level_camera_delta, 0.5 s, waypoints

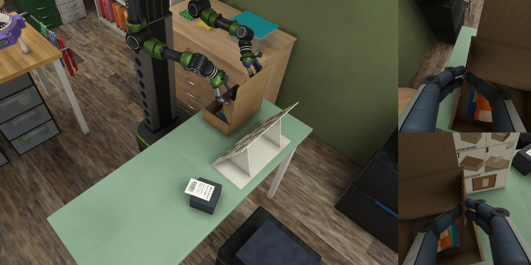R 160 983 1027, 40 77 -50, -78 0 -62, 0, tips 0 -9 145, 12 8 147, -12 7 147. L 341 983 1215, 56 76 -32, -55 5 -83, 0, tips 0 9 145, 12 -6 147, -12 -8 146. Base. Camera 1204, 2 77 64, 100 -2 0

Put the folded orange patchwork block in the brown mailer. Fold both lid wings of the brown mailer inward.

R507500504501511498500t500505498i500495498m500493497 L497500493498488501500t500496498i500504497m500506497 B500499500
